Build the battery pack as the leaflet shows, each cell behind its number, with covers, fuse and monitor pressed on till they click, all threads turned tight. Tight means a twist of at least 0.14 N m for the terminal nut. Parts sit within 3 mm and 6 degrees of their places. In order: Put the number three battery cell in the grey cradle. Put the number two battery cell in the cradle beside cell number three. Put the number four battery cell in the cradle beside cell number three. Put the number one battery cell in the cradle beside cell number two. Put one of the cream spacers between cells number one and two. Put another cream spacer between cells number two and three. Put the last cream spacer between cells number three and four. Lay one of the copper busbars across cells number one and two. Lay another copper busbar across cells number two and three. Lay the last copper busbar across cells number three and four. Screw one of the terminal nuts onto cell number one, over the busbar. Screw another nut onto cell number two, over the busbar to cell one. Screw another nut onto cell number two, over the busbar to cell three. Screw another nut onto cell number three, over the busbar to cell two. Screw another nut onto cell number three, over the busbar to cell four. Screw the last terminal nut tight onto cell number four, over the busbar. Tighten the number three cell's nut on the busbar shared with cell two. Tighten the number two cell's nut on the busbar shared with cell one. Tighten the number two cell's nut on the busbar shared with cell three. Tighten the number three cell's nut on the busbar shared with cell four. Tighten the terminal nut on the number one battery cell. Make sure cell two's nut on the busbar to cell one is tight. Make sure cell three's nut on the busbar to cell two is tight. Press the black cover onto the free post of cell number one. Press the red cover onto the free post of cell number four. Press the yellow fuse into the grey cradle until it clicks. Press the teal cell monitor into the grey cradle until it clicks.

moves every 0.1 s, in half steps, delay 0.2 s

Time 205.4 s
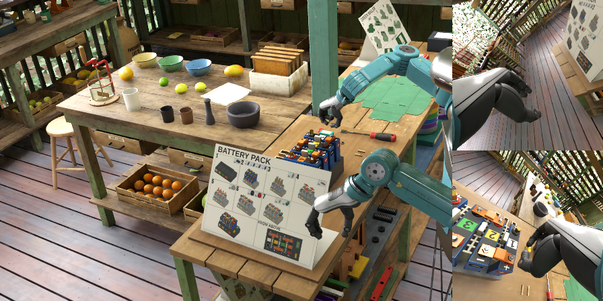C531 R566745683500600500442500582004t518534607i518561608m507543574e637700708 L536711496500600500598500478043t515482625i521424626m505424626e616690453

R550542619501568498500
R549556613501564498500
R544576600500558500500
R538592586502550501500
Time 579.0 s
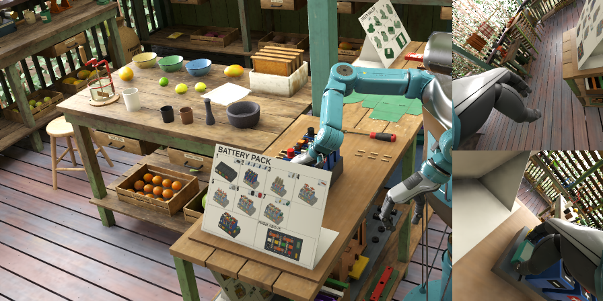C531 R532770631502600501417501555051t515513625i521578625m504579625e577701683 L578711499500600500599500513043t515482625i521424626m505424626e668690486

R500514500t502527494i500483497m500491498
R500518500t502529494i500482497m500490498e500502496
R500516500t502528494
R502520501
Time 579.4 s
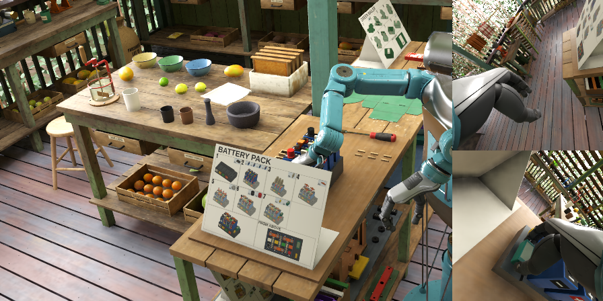C531 R532771631502600501417502555050t515513624i521578625m504579625e577702683 L578711499500600500599500513043t515482625i521424626m505424626e668690486

R499524502
R501524503
hold
R500510500
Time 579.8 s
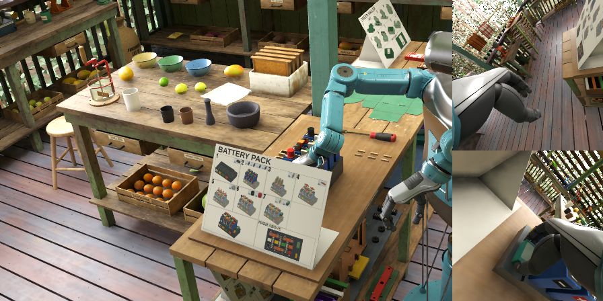C531 R532772631501600500417501555050t514513624i521578625m504578625e577702682 L579711499499600500599501513043t515482625i521424626m505424626e668689486

R500498500
R500494500
R500490500
hold
hold
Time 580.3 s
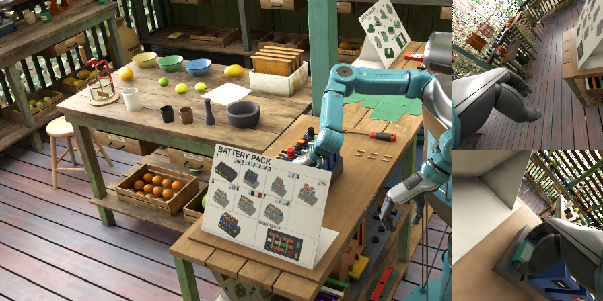C531 R532772631502600501417502555050t514513624i521578625m504579625e577701682 L578711499500600500599500513043t515482625i521424626m505424626e668689486

R500492500t502522497i499487498m500492499
Rt500508500i500496500m500497500
Rt500499500i500501500m500501500
Rt500499500i500501500
Rt500499500i500502500m500502500
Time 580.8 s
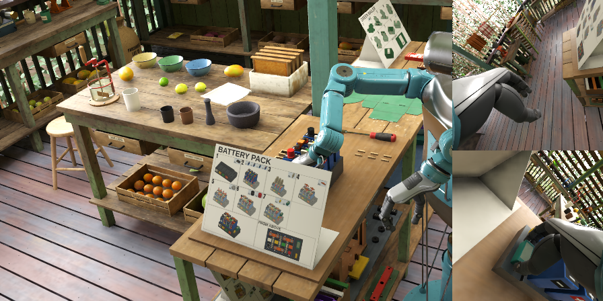C531 R532771631502600501417501555052t514512625i521579626m504579626e577701682 L578711499500600500599500513043t515482625i521424626m505424626e668689486

Rt500498500i500502500m500503500
Rt500495500i500505500m500506500
Ri500506500
Rt501498500
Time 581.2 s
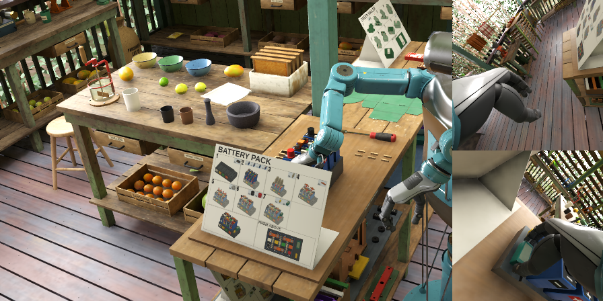C531 R532770631502600501417502555057t514509625i521581626m504582626e577701683 L578711499500600500599500513043t515482625i521424626m505424626e668689486

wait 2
R500500500t500501500
R500496500
R500480500
R500460500
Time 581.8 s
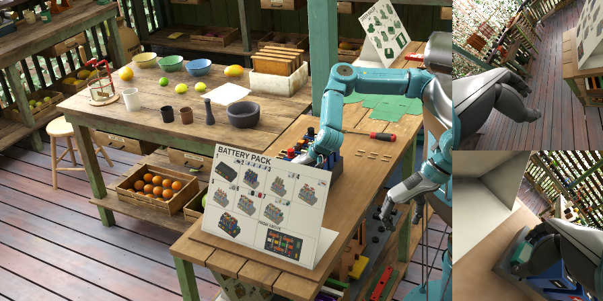C531 R532770631502600501417502555065t515507625i521587626m504586626e577701683 L578711499500600500599500513043t515482625i521424626m505424626e668689486

R502438501
R504420502e511456510
R511402510e516444512
R519388516500500500500e522440524
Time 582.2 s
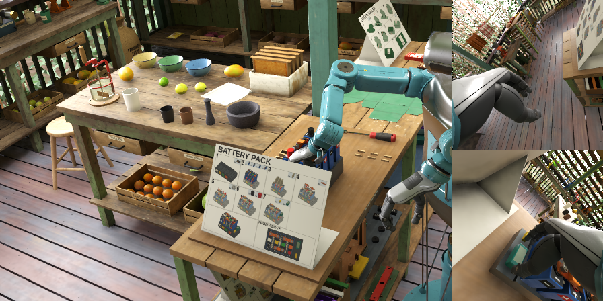C531 R532763631502600501417502555064t515507625i521587626m504586626e578697684 L578711499500600500599500513043t515482625i521424626m505424626e668689486

R532384525e527440536
R548392535e533440546
R560404545500500500500
R569414554e546446561
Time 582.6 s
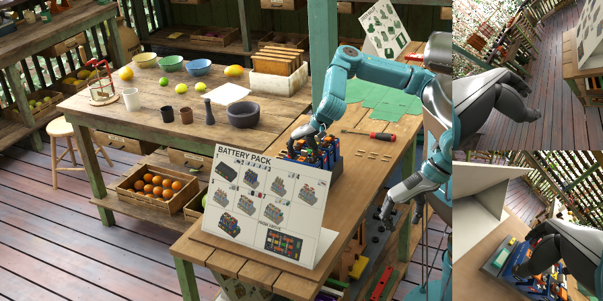C531 R536741634502600500417501555064t515507625i521587626m504586626e582685689 L578711499500600500599500513043t515482625i521424626m505424626e668689486

R574432557500500500500e553448564
R571454555500500500500e556452559
R553486542e543468544
R532512525e523486525
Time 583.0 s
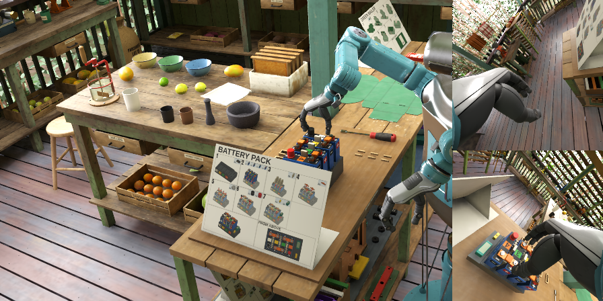C531 R550723645501600500416501555064t515507625i521587626m504586626e591674701 L578711499500600500599500513043t515482625i521424626m505424626e668690486

R514518512
hold
hold
hold
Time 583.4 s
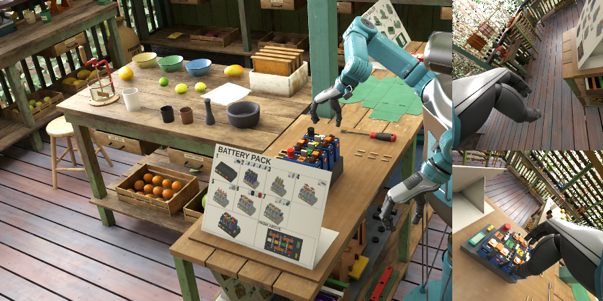C531 R558723651501600500417501555064t515507625i521587626m504586626e597670708 L578711499500600500599500513043t515482625i521424626m505424626e668689486

hold
hold
hold
hold
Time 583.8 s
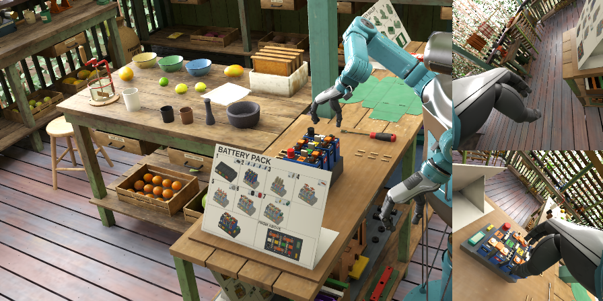C531 R558723651501600500417501555064t515507625i521587626m504586626e597670708 L578711499500600500599500513043t515482625i521424626m505424626e668689486

hold
hold
hold
hold
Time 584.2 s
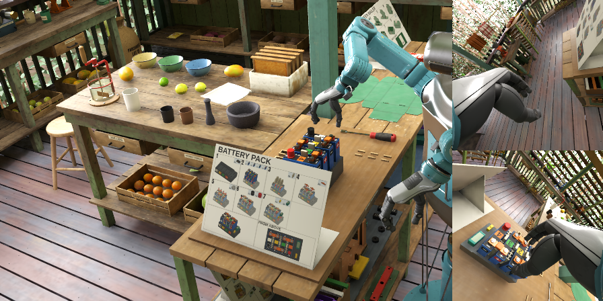C531 R558723651501600500417501555064t515507625i521587626m504586626e597670708 L578711499500600500599500513043t515482625i521424626m505424626e668689486

done
